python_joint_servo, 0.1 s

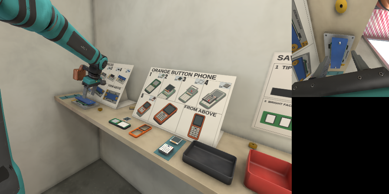R joints -11 -1 112 23 65 -87, 620 193 78, 2 37 -93, -100 2 -2, 63. Camera -39 -373 319, 92 28 -28, 30 -95 5
arm.servo_j([-0.197, -0.023, 1.947, 0.406, 1.143, -1.513])
arm.gripper.move(0.063)

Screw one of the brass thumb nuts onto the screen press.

arm.servo_j([-0.169, -0.032, 1.932, 0.196, 1.285, -1.885])
